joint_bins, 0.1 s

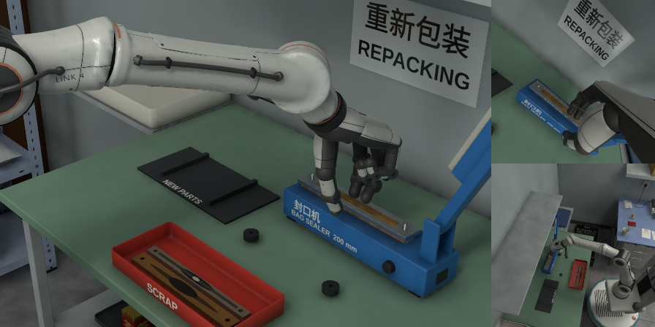R joints 30 17 89 4 43 -40, 671 -294 123, 2 -6 -100, 98 -20 3, 39, tips 22 37 176, 34 97 178, 9 97 177, -14 57 93, -30 56 84. Torso joints 337. Base. Camera -336 -787 791, 72 50 -48, 57 -82 0

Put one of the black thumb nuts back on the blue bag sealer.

134 119 142 139 122 111 83 128 128 128 128 128 128 128 128 128 128 128 128 128 128 128 128 128 128 128
